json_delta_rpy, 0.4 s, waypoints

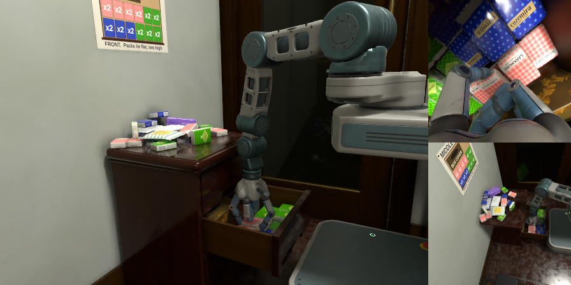R 424 30 307, 1 0 -100, 100 8 1, 57, tips 0 -38 158, -23 0 97, 0 39 158, 15 0 129. Base. Camera 45 853 793, 52 -83 -23, -85 -52 -4

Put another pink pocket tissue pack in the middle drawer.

{"arm": {"position": {"x": -1.3, "y": 1.9, "z": -5.1}, "rotation": {"roll": 0.0, "pitch": -0.2, "yaw": 0.0}, "thumb": {"thumb_x": 0.0, "thumb_y": -5.4, "thumb_z": -0.1}, "index": {"index_x": -0.9, "index_y": 0.0, "index_z": 1.3}, "middle": {"middle_x": 0.0, "middle_y": 4.5, "middle_z": -0.2}, "ring": {"ring_x": 2.5, "ring_y": 0.0, "ring_z": -2.6}}}
